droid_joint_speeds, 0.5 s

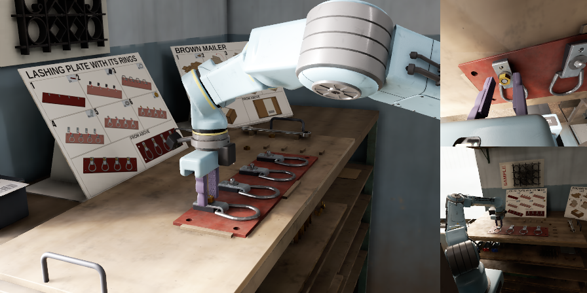R joints -41 69 -71 89 41 86 117, 633 50 867, -1 -1 -100, -3 -100 1, 32. Torso joints 493. Base. Camera 256 816 1187, 41 -87 -26, -91 -42 -2

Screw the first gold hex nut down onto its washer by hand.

[0.19, -0.26, 0.51, -0.13, -0.32, -0.39, -1.63, 0.55, -0.001, 0.000, 0.000, 0.000]
